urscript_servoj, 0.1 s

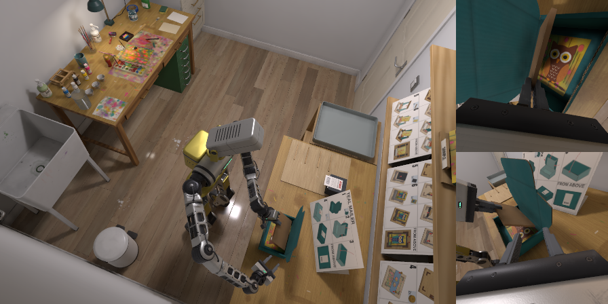R joints 91 47 -125 60 4 59 -109, 568 -234 989, 23 86 -45, 97 -26 0, 44. L joints 28 -11 -48 93 -27 -96 -35, 496 -27 953, 71 16 -69, -67 -15 -72, 6. Torso joints 473. Base. Camera 419 -594 2499, -23 44 -86, 83 55 6
servoj([1.5819, 0.8184, -2.1796, 1.0422, 0.0678, 1.0262, -1.9068]) # right
rq_move(153) # right
servoj([0.4839, -0.1866, -0.8444, 1.6273, -0.4668, -1.6672, -0.6121]) # left
rq_move(242) # left
set_torso([0.473])
set_base([0.000, 0.000, 0.0000])

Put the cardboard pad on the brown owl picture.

servoj([1.5821, 0.8194, -2.1796, 1.0434, 0.0677, 1.0260, -1.9071]) # right
servoj([0.4725, -0.1735, -0.8168, 1.5119, -0.4288, -1.5597, -0.5802]) # left
rq_move(255) # left
set_base([0.000, 0.000, -0.0002])
